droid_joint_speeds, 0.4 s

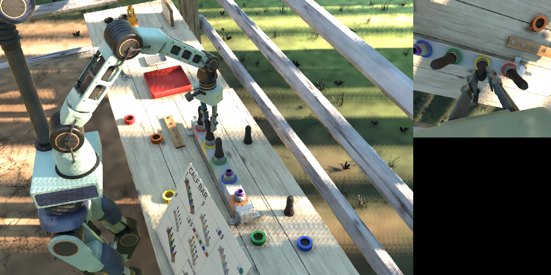R joints -4 35 19 97 -14 51 -9, 519 158 153, 0 0 -100, -61 79 0, 24. Torso joints 396. Base. Camera 309 -1188 1268, 11 75 -65, 98 -19 -5

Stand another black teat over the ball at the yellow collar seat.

[0.00, 0.00, 0.00, 0.00, 0.00, 0.00, 0.00, 0.75, 0.000, 0.000, 0.000, 0.000]
